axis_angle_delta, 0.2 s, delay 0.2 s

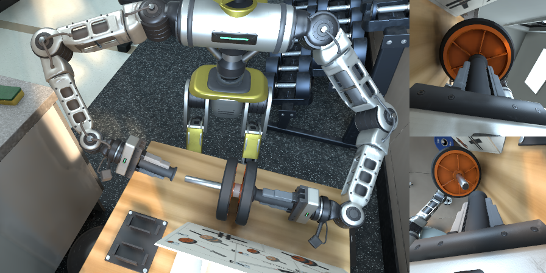R 367 -164 90, 10 93 -35, 32 -36 -88, 32. L 420 123 98, -13 -99 0, -2 1 100, 32. Base. Camera 773 -6 763, -63 -6 -78, -11 99 1

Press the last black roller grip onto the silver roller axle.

right position: 1.4 1.0 0.7; rotation: 0.99 -0.12 -0.05 16.8; gripper: 0.0
left position: 0.0 0.0 0.2; rotation: -0.99 0.11 -0.01 0.9; gripper: 2.2
base: 0.0 0.0 0.0
